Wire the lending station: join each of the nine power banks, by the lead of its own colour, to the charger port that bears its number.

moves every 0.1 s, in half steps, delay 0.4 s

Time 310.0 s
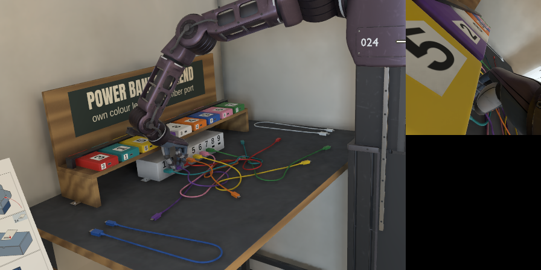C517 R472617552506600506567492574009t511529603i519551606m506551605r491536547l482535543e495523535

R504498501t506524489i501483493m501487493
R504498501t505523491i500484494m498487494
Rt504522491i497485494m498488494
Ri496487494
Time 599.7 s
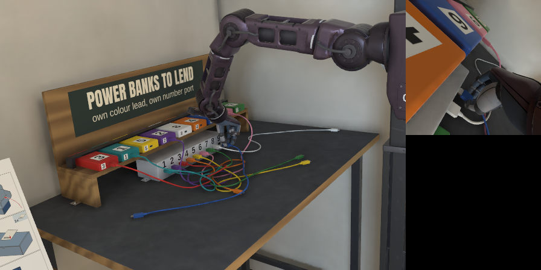C517 R512617598503600503563496577010t512526604i520549605m504549605r491536547l482535543e525522546

R494498503
hold
hold
hold
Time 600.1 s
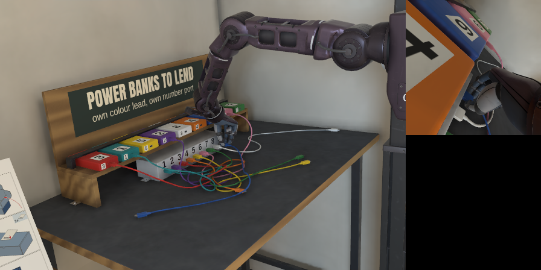C517 R510617599503600503563496577010t511526604i520549605m504549605r491536547l482535543e525523546

hold
R496498499504500499500t506530486i497486494m500483490
R494498499506500497500t507535481i497483492m499480488
R492500499508500497500t507537480i497482492m499479487
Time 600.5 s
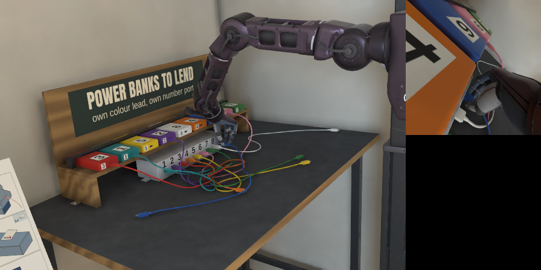C517 R510617600503600503563496577010t510526604i520549605m504549605r491536547l482535543e525524546

R490500500506500497500
R486498498t508536480i495481491
R484500498502498500500
R484500500
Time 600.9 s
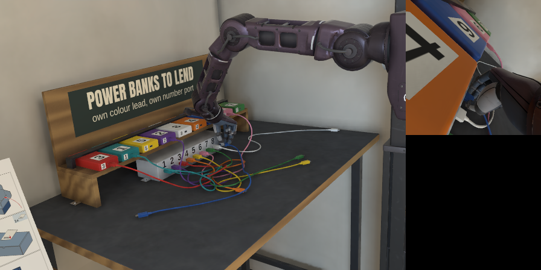C517 R510617600505600506564492577009t510527604i522548605m506550605r491536547l482535543e525525546

R486500500
hold
R488500500
Rt511535481i499481491
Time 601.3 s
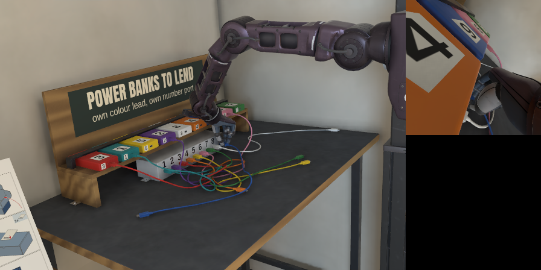C517 R509617600507599508563490577009t509528604i517549605m506550605r491536547l482535543e524526546

hold
hold
R484500498504500499500i493480490m497478487
R481500497
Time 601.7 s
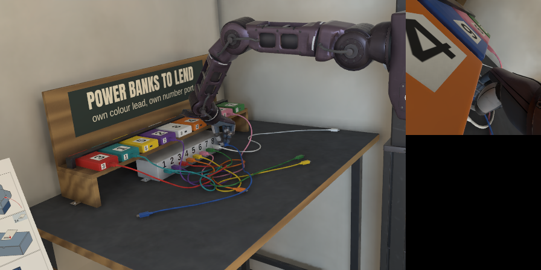C517 R509617600507599508563490577009t509528604i518550605m506550605r491536547l482535543e524527546

R481500497499498504500t512536480i492480490
R485500496491498509500
R486500498495498507500
R486498500502498502500
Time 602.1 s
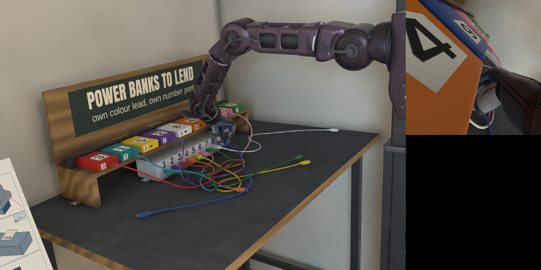C517 R509617600509599509564487576009t509528604i521550605m506550606r491536547l482535543e524528546

hold
Rt507535481
R487500496
hold
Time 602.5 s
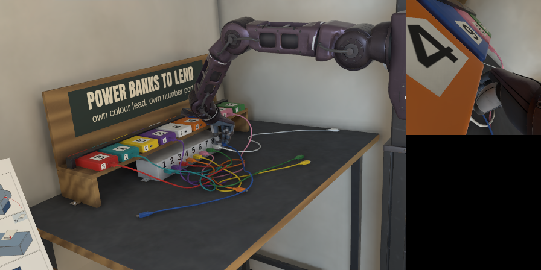C517 R508617600506600507564491576009t514528604i520551605m505549605r491536547l482535543e524527546

R488500498
R488500500
R488500504
R489502506
R489502506
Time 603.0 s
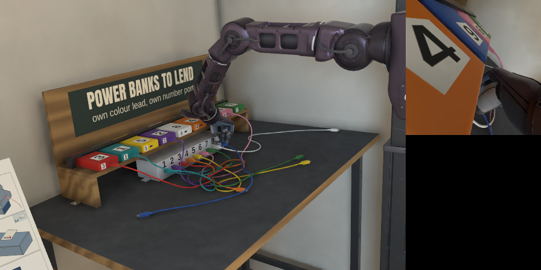C517 R508617600507600507563490577009t514528604i520551606m505549606r491536547l482535543e524527546

hold
hold
R492500503t507531484i497481491m499481489
R496500501t507528487i497483492m499483490
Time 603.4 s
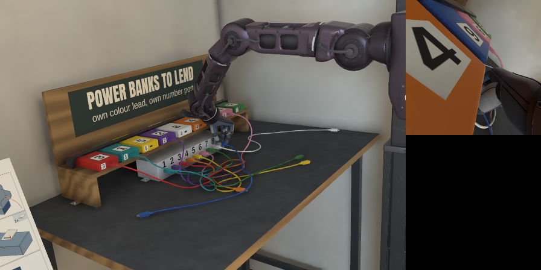C517 R508617601507600507563490577009t513528604i520550605m505549606r491536547l482535543e524528546

R500500500t506526489i499484493m499484491
R503498495t507524490i501487495
Rt506524491i498487495m500485492
Rt504523491m498487493
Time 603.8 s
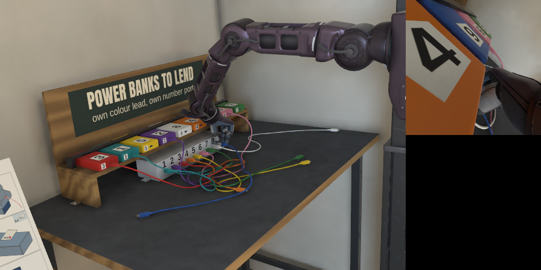C517 R508617601506600507563491577010t512527604i516550605m504549605r491536547l482535543e524527546

hold
Rt504522491i498488495
Rt503517495i499491497m498491496
R500498498t501506499i500497499m499497499
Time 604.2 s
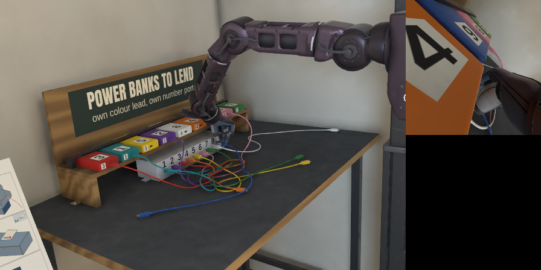C517 R508617601506600507563491577011t513525605i519549605m507549605r491536547l482535543e524526546

Rt500499500i500501500m500501500
R500500498t500497500i500503500m501503500
Rt500496500i500505500m501505500
Rt500495499i500507499m500508499r500499504l500499503
R502498498t500498500i500505500m499506500r500499503
Rm498503500r500498506l501498505
Rt499500500m498500500r500500503l500500503
Rr500500503
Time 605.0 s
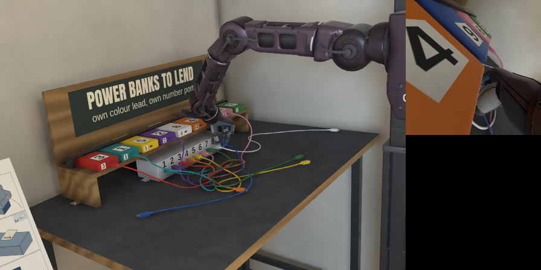C517 R508617601506600507563491577018t513522605i520553605m508553606r491536547l482535543e524526546

Ri500499500r500500502l500500501
R504498497l500500501
hold
R503496495r500500501l500500501
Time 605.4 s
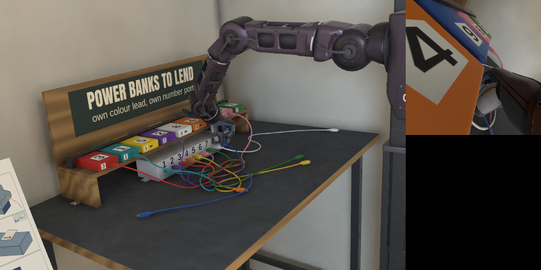C517 R508617601506600507563491577022t513522604i520557605m506557605r491535553l482534548e524526546

R503492495
R505486495
R511478492r500499501l501500501
R518466485498500500500
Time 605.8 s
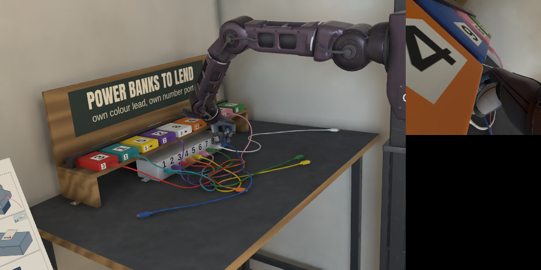C517 R509617601506600507563491577022t512522604i520556605m506557605r491534554l481534549e524525546

R527454478496500503500
R536438470495500505500l500499500
R545426465495500505500
R549424462495500505500
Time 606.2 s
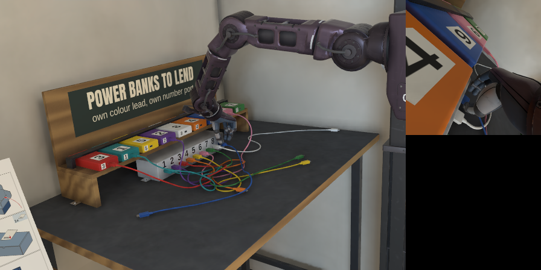C517 R511612599506600507563491577022t512522604i520556605m506557605r492534555l482533550e525520545

R545430465494500503500
R532448473494500501500
R522466483496500501500
R511484492
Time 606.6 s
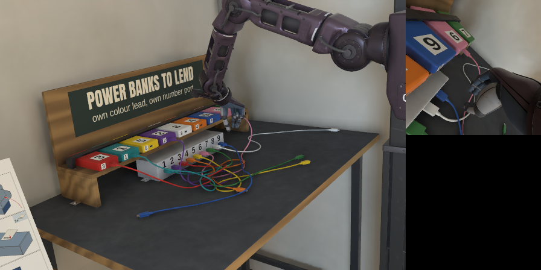C517 R519598592501600503563497577022t512522604i520556605m506557605r492533556l482533550e529501540

R503494495
hold
hold
R492512503i500501500
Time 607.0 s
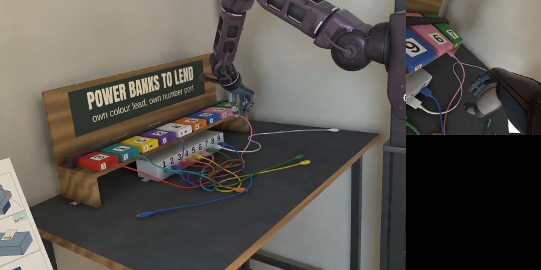C517 R524590589500600500563499578022t512522604i520556605m506557605r492533556l482533550e533492537

R483528511
R469550521
R458566529500498502500
R456572529500496502500
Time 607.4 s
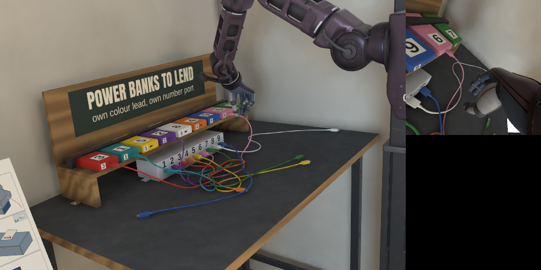C517 R523591589500600500563499577022t512522604i520556605m506557605r492533556l482533550e533493537

R462566526
R469552521
R476540516
R485530510
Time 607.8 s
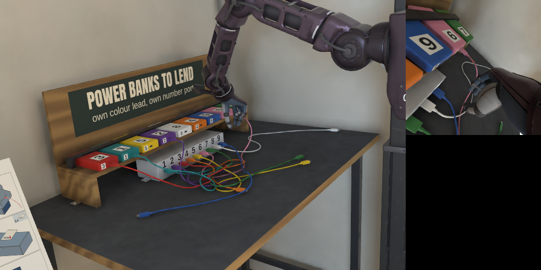C517 R515604595500600500562500578022t512522604i520557605m506557605r492533556l482533550e528507543

R493526505
R496522501
R500518498
R502510498
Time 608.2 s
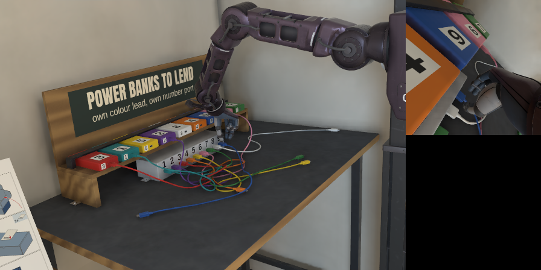C517 R510614599500600500562500578022t512522604i520557605m506557605r492533556l482533550e526519546

Rt500498501
Rt500497501
hold
Rt500503500i500495500m500495500
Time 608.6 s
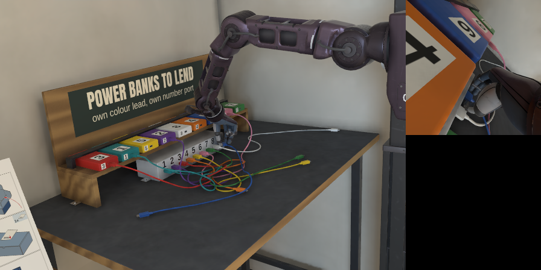C517 R509617599500600500562500578021t512523604i520557605m506557605r492533556l482533550e526523547

Rt500504500
Rt500504500m500495500
Rt500504500i500495500m500495500
Rt500499500i500499500m500499500
Rt501514495i499493497m499494497r500501499l501500499
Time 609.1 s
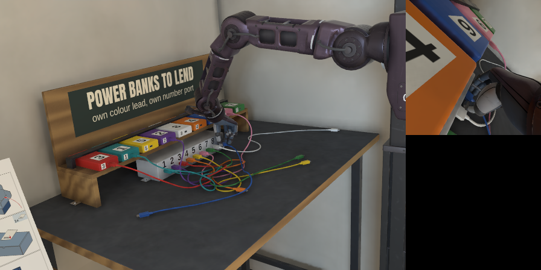C517 R509618599500600500562500578016t512525604i520554605m506553605r492533556l482533550e526523547

Rt503528487i498487494m499488493r500500498l501500498
Rt505537479i497482491m499483490r500500497
Rt505534481i497481492m499484491l501500498
R500498498r500500498l501500498
R502498498502500498500r500500498
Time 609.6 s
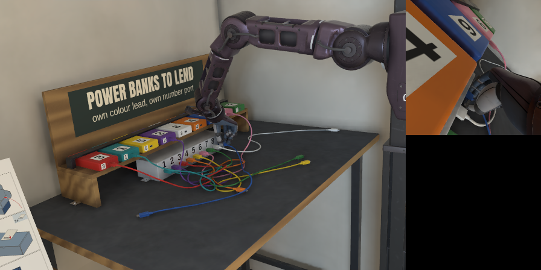C517 R509618599500600500562500578010t512528604i520552605m505550605r492534555l482533549e526523547

R502498498503500495500t506533481m502486493r500500498l500500498
R502498498505500495500i500479492m501485492r500500498l500500498
R502500498506500497500
R500500498506500497500r500500498l500501498
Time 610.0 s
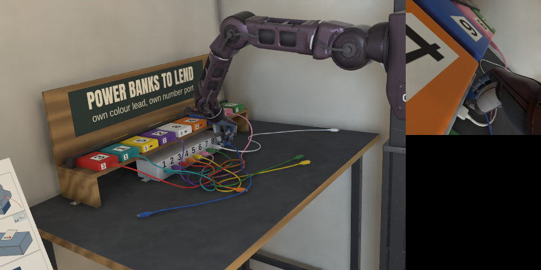C517 R509618599500600501562499579007t511531603i516553605m503548603r492533552l483533547e525523547

R494498501505500495500
R490498502505500495500
R486500504t506534480i502479491r500501499l500501499
R485500506
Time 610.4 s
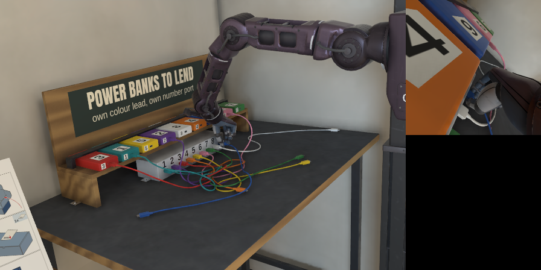C517 R509618599503600504562495579007t512530603i514552605m505548604r492533550l482533545e525524546

R485498506
Rt506535480i491480491m499483491r500501499l500501499
hold
hold
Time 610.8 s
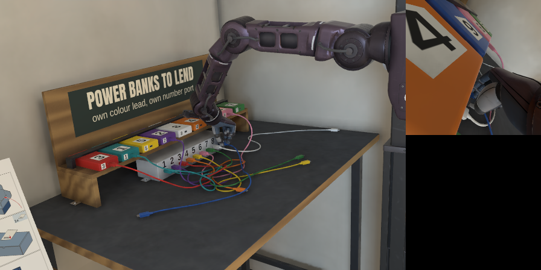C517 R509618599507600506562491578007t512530603i525552605m505548604r492534549l482534543e525527546

R488498502t506534482i490481493m500484492r499501499
R494498499t506530485i491483494m501486493
R498498498t505528487i492484494m501487493
R502498498t505526489r500501500
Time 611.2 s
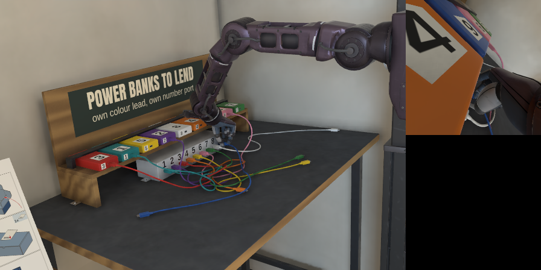C517 R509618599506600506563491577007t511530603i526551605m504548604r492535548l482535542e525527546

R503498495t504524490i495483494m500487494
Rt503524490i495484494m497489495
R500498498t503523490
hold
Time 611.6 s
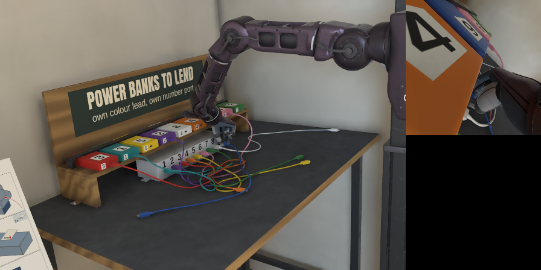C517 R509618599506600507562491578007t512530604i522553606m508548605r491535547l482535542e525525546

Rt503517493i498488496m499492496
Rt501506498i500496499m500497499
Rt500499500i501501500m501501500
Rt500497500i500503500m501503500
Rt499495500i500505500m501505500
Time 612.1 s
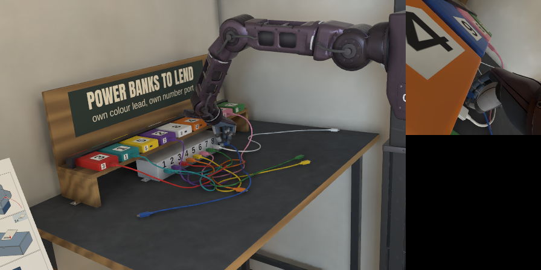C517 R509618599505600506562492578008t512530604i520553606m505548605r491536547l482535542e525525546

Rt500493500i499506499m500509500r500498502l500499503
Ri499503499m500510500r500497503
Ri499500499m499510500r500499505l501498505
Rm499502500r500500504l500499502
R499500496t501496501i500498500m499498500r500500503l501498503
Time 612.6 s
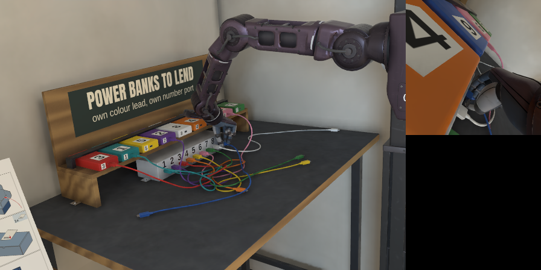C517 R510618599505600506562492578015t512526604i521556606m506550605r491536547l482535542e525525546

Rr500499503
Rt501495501m500498500r500500502l501499502
Rr500500502
R499496496t502494501
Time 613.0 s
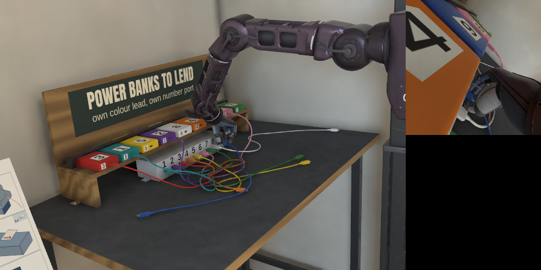C517 R510618599505600506561492578022t512524604i520558605m505560605r492534552l482533547e525525546

R501492494l500501501
R505486493
R509480491
R516468485500500502500t500496500
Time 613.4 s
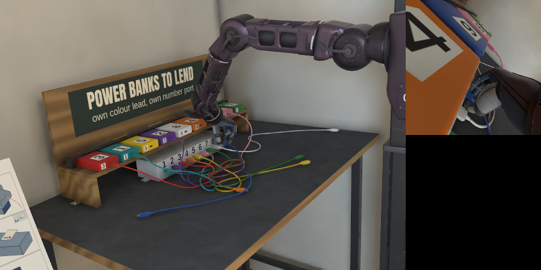C517 R510617599505600506561492578020t512523604i520557605m505557605r492534555l482532549e525524546

R523452480498500502500t499497500
R536434474494500503500t499502500
R546422469492500503500t499504500
R547420466493500505500
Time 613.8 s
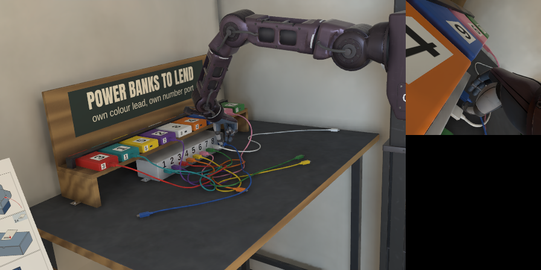C517 R511613598505600506561492579025t514519605i520557605m505557605r492534555l482533550e525519545

R542428469495500505500e538422486
R531444477496502503500
R520466485496502501500
R511484492
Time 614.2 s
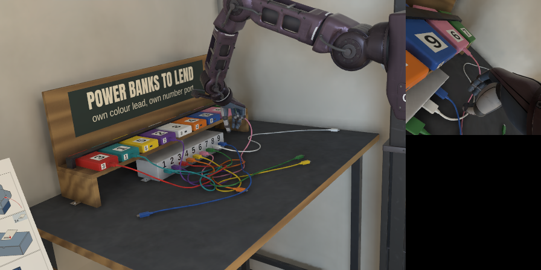C517 R519598592501600502561498579023t513521605i520557605m505557605r492534555l482533550e530500541

R503494495
hold
hold
hold
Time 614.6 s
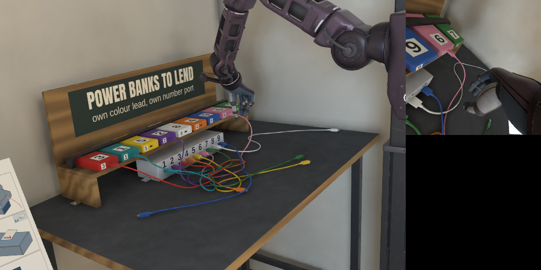C517 R524590589500600500562500579022t513522605i520557605m505557605r492534555l482533550e536491539

Rt500497500i500505501m500497498
Rt500487501i498515502m499486488
Rt500476500i497526500m499480474
Rt500472498i494527497m500484463
Rt500478497m501493470
Ri496509498m501498485
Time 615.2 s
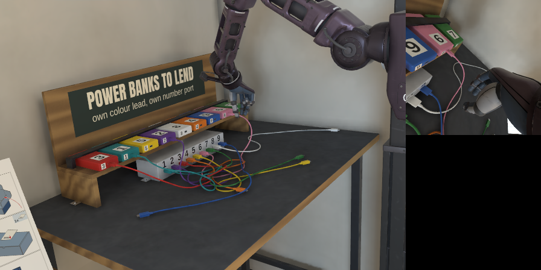C517 R524590589500600500562500578026t513519605i520562607m505552602r492534555l482533550e536491539

Rt500495499i498503499m501500495
Rm500500498
Rm500501498 B500500499
B500500491
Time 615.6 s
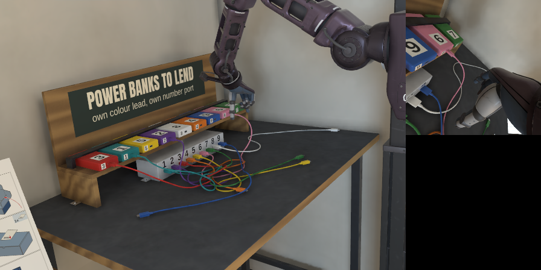C517 R524590589500600500562500578059t513491603i514589604m505536565r492534555l482533550e536491539

B500500477
B500500460
B500500446
B500500437
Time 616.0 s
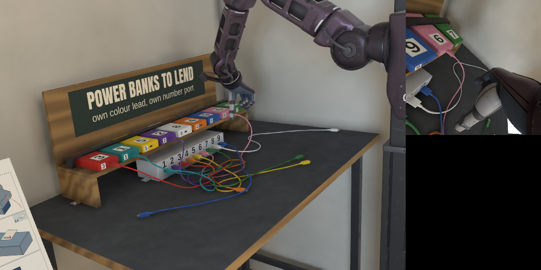C517 R525590589500600500563500578060t513489603i513587604m505537563r492534555l482533550e536491540

B500500433
B500500432
B500500437
B500500445
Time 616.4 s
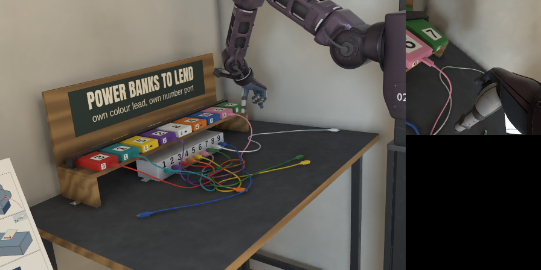C517 R541590604500600500574500568060t513489603i513587604m505537563r492534555l482533550e544491553

B500500458
B500500474
hold
hold
